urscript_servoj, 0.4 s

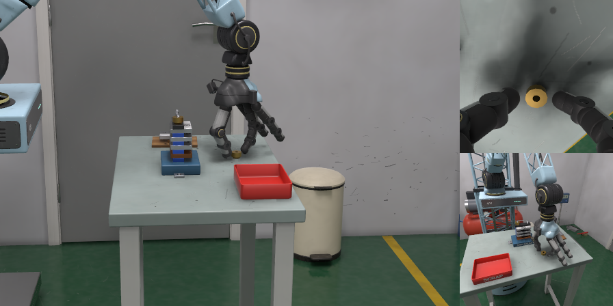R joints -14 36 2 112 -2 33 -15, 648 166 29, 0 0 -100, 84 55 0, 36, tips 0 -31 176, 30 125 157, 0 28 178, -30 124 158. Torso joints 500. Camera 361 -1657 533, 14 95 -27, 99 -14 1
servoj([-0.2477, 0.6209, 0.0361, 1.9506, -0.0425, 0.5711, -0.2650])
rq_move(195)
set_thumb([0.000, -0.031, 0.176])
set_index([0.030, 0.125, 0.157])
set_middle([0.000, 0.028, 0.178])
set_ring([-0.030, 0.124, 0.158])
set_torso([0.500])

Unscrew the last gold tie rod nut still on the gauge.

servoj([-0.3204, 0.5312, -0.0622, 1.9766, 0.0499, 0.6343, 0.0367])
set_index([0.030, 0.124, 0.158])
